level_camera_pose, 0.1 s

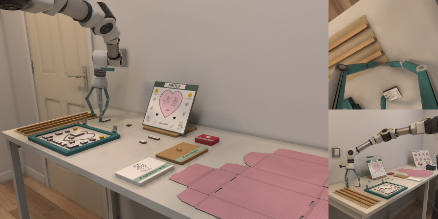R -361 373 1507, -15 99 5, 97 16 -17, 81, tips 0 -24 199, 21 12 199, -79 46 199. Base. Camera 394, -1 23 97, 100 4 0
R410593627485599505597516483081t500500500i500500500m500500500 B500500500

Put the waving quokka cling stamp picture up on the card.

R413592630492599506598509483080i499500500
